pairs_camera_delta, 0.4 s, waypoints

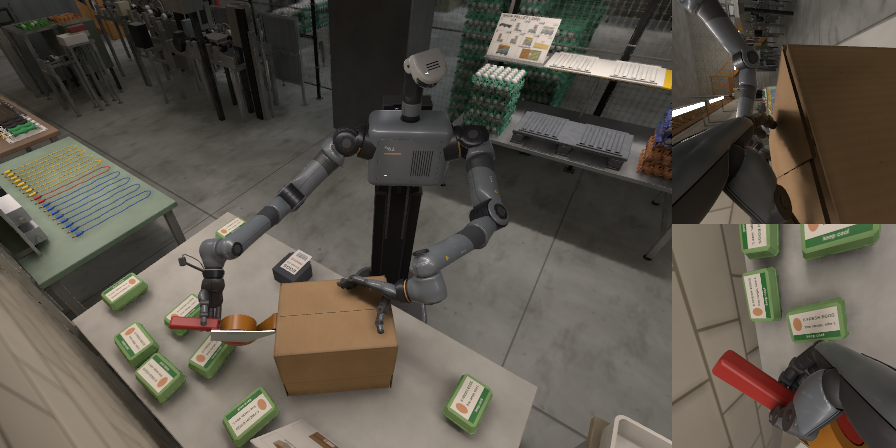R -385 292 1017, 14 71 -69, -19 70 69, 16, tips 16 30 124, 25 62 124, 6 64 125, -14 66 120. L 67 246 995, -66 73 15, 55 61 -57, 96, tips 17 37 106, 32 -130 105, 6 -131 108, -21 -131 104. Base. Camera 1154, -4 -73 -68

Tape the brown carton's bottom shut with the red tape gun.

R: position x=+7 y=+3 z=-1 rotation rx=+0.1 ry=+0.1 rz=-0.3 grip=-15 thumb thumb_x=+8 thumb_y=+27 thumb_z=-10 index index_x=-1 index_y=-13 index_z=-4 middle middle_x=+0 middle_y=-9 middle_z=-3 ring ring_x=-1 ring_y=-4 ring_z=-1 | L: position x=+3 y=+14 z=+7 rotation rx=+0.3 ry=-0.3 rz=-0.4 thumb thumb_x=+11 thumb_y=+1 thumb_z=+0 index index_x=-1 index_y=+6 index_z=+4 middle middle_x=+0 middle_y=+0 middle_z=+0 ring ring_x=+0 ring_y=+0 ring_z=+0 | base forward=+0 left=+0 turn_left=+0.0
